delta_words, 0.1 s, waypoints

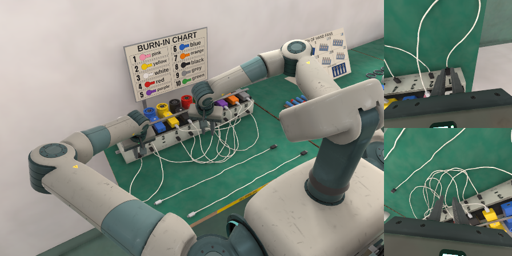R 33 715 873, 7 94 34, -97 -1 23, 28. L -272 777 811, -19 92 34, -87 0 -49, 16. Base. Camera 1657, -3 62 78, 100 5 0

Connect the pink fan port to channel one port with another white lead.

R right 50 down 6 away 2 tipnear 1 cw 8 L left 4 down 24 away 7 tipaway 0 close 16 B500500500
